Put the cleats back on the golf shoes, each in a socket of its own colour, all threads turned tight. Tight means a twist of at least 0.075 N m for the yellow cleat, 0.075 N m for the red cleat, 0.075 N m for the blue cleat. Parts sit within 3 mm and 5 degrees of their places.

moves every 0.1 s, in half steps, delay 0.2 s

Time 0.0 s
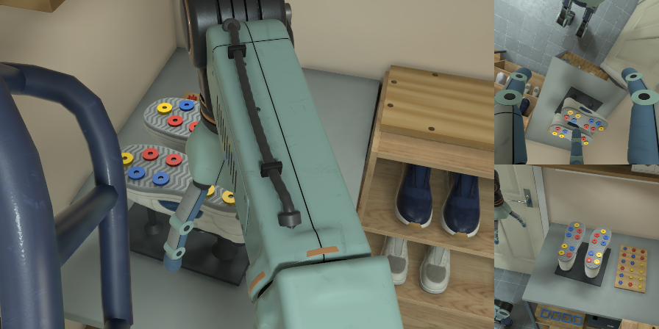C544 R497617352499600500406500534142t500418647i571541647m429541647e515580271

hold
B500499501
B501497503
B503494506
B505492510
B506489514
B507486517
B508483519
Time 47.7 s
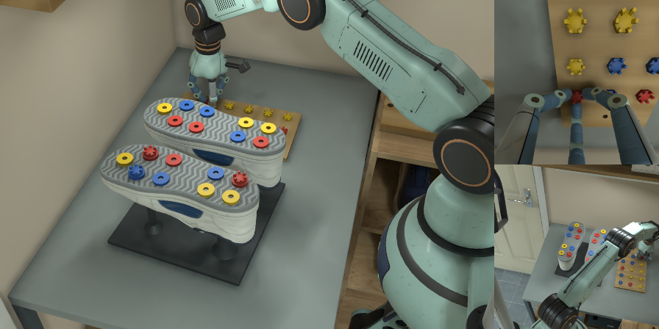C544 R479713533499600501427500432018t500483647i515509647m486508648e530611475

R500480500i497498498
R500454496500494500500
R499424490500486500500
R497400478500476498500
R496390460500470498500
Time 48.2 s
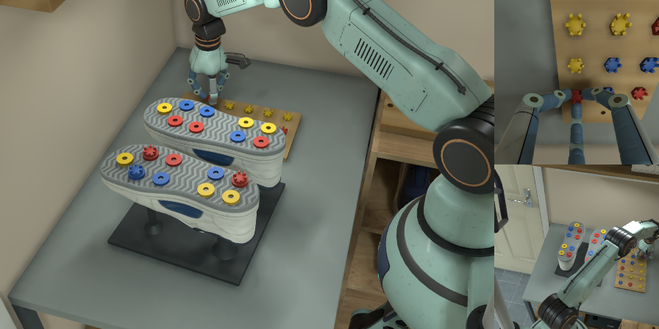C544 R479707533499600501429500429018t500483646i515509646m486508646e531605473

R493390440500466500500
R492396426498464500500
R491408414498462498500
R488420403500458498500
R488430393500456498500
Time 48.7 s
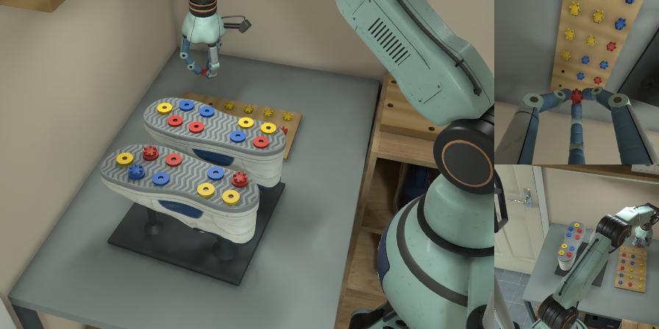C544 R478678518499600501453500412018t500483646i515509646m486508646e536582459

R487440385498454498500
R487452381498454498500
R487464379498454498500
R487474375498456498500
R487482375498456500500
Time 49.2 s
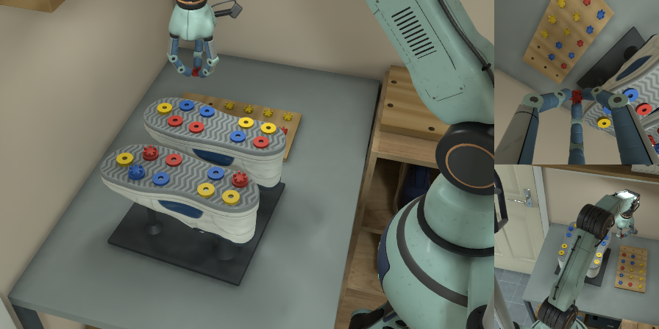C544 R474661484500600501498501400018t500483646i515509646m486508646e541565439

R485490375498458500500
R484498371498458498500
R487506377498462498500
R487512385498466500500i497499499m502498499
R491516406498470500500
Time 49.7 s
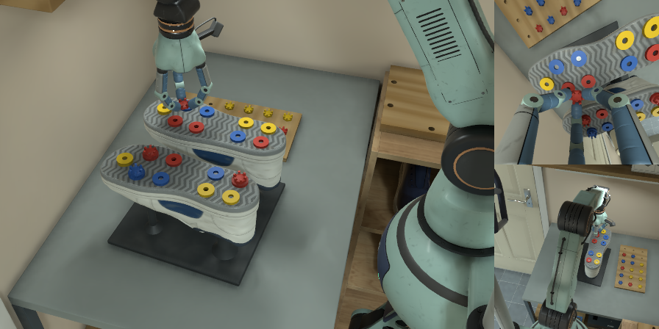C544 R471658453500600501534501406018t500483646i515509646m486508646e545558425

R494518434500474500500
R496514462500480500500
R497508486498492500500
hold
R500500502
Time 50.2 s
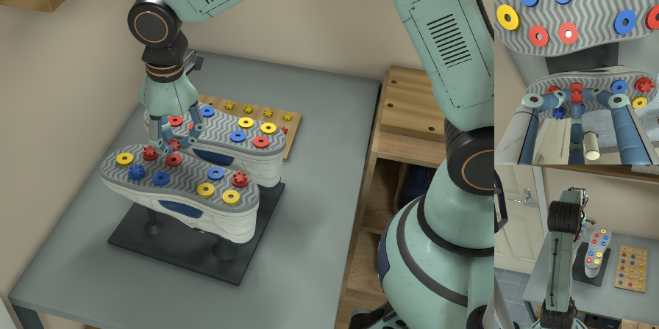C544 R469662434500600501555501417018t500483646i515509646m486508646e544558419

hold
R500506500t500505498i494497498m506496497
R498522502i493496497m507496496
R496528502
R498522502t500505498m507496497
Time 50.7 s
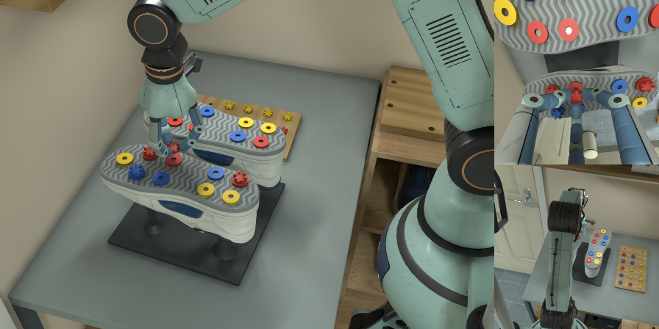C544 R469663434500600500555500416017t500483646i515509646m486507646e543559420

R500512500500510500500
R500504500500528500500
R500500500500558500500
R500500502500590500500
R500500502500608502500
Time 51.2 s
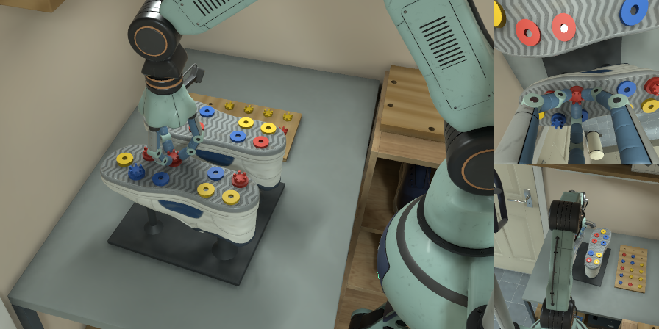C544 R469668434500600500534500406017t500483646i515509646m486508646e541560420

R500500502500614502500
R500500502500616500500
R500500500500616500500
R500500500500618500500
R502500502500616500500
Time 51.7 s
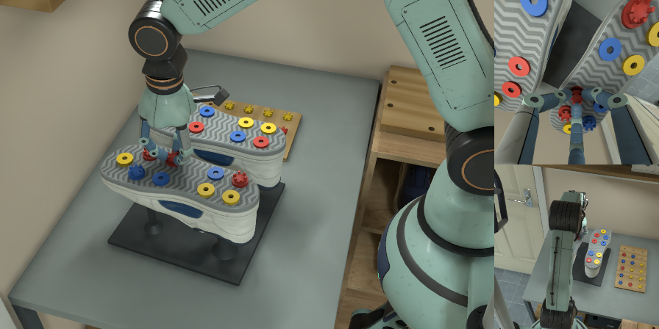C544 R469668435500600500444500417017t500484646i515509646m487508646e541560420

R502500502500616500500
R502500500500616500500
R502500500500614502500
R500500500500610502500
R500500500500600500500
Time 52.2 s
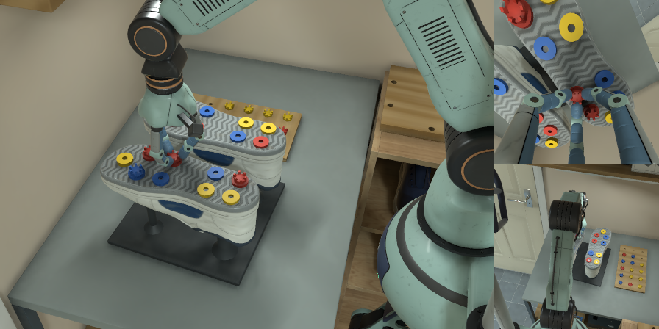C544 R469668435501600500401501512017t500484646i515509646m487508646e541560420

R500500500500588500500
R500500500500572500500
R500498500500558502500
R500500500500546502500i492499497m505494497
R500500498500540500500
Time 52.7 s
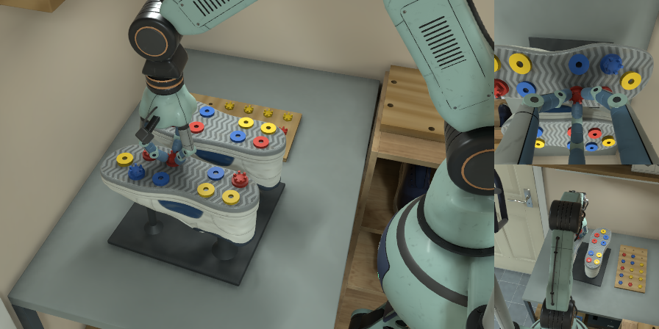C544 R469668435500600500441500581017t500483646i516507646m488509646e541560420

R500498498500538500500
R500500500500538500500i490500497m504492497
R500500500500532500500
R500498500500522500500i490501496m503490496
R500500500500514500500
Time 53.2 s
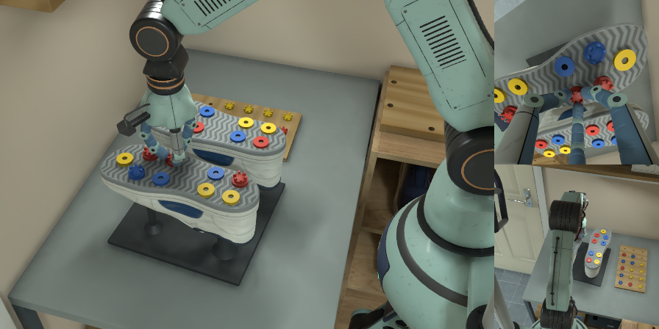C544 R469668435500600500474500597017t500483646i516507646m488510646e541560420

R500500500500498500500i489502496
hold
hold
hold
hold
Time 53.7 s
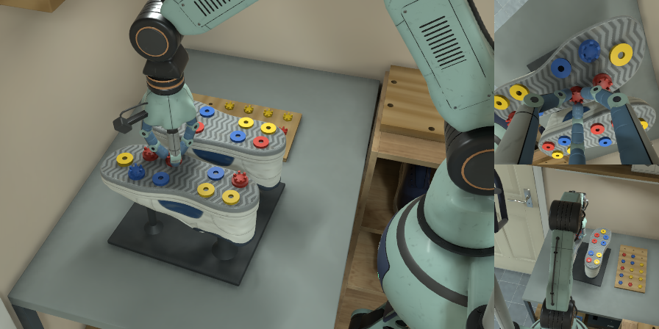C544 R469668435500600500478500598017t500483646i516507646m488509646e541560420

R500498500t501504498i492499497m504494497
R500496500t500502499i496501499m501496499
R500484500t500499500i501500500m499500500
R500470504500500500500t500497500i502502500m497501500
R501458522500486500500t500496500i504502500m496503500
R505458548500470500500t500496500i503503500m494503500
R507466582500460500500t500497500
R508476608500454500500i501502500
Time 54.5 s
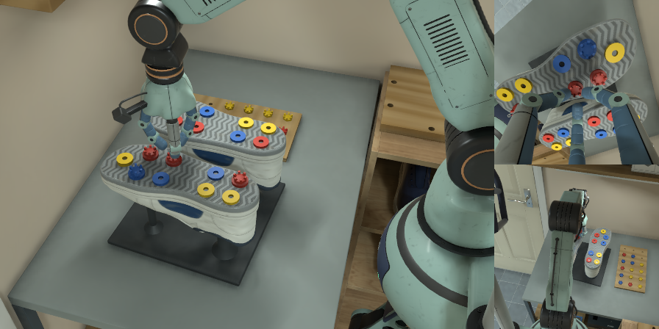C544 R469661438500600500471500596024t500480646i519508646m485511646e545558421

R509490622500448498500t500499501
R509500624502442498500
R509510622502438500500i500501500m499499500
R511518624502434500500
R509528620502432500500
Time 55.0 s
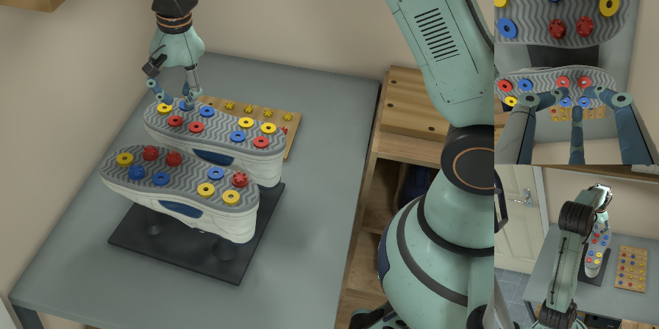C544 R471657468500600500430500572030t500477647i520511646m481512646e542562434

R509538616502430500500
R508550612500430500500
R508562606500430500500
R508576596502430500500
R507590584502432500500
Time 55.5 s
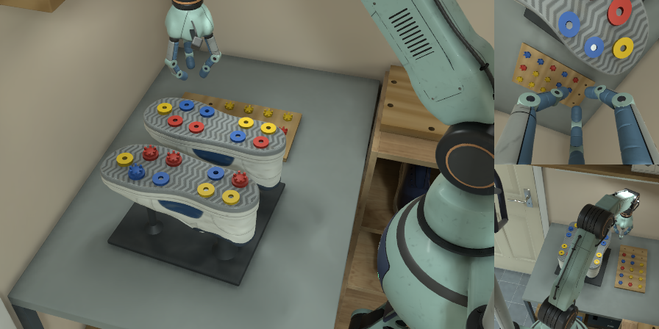C544 R474669502500600499400500509030t500477647i520511646m480511646e536575451

R504602566502436500500
R501610550502440502500
R502610532502444502500
R501602516502448500500
R500580506502456500500
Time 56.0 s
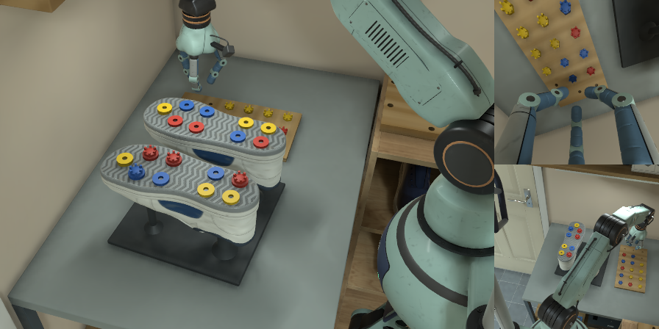C544 R475693519500600499410500457030t500477647i520511646m480511646e530594465

R498554500500464500500
R498526500500478502500
hold
hold
hold
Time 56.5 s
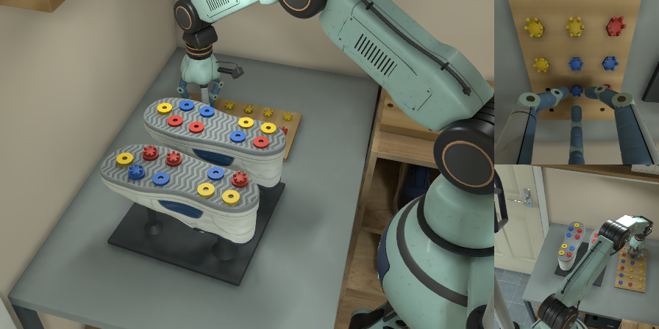C544 R475709520500600500428499431030t500477647i520511646m480511646e528602468

R500514498
R500526498502500498500
R500526498
R500518500
R500508500
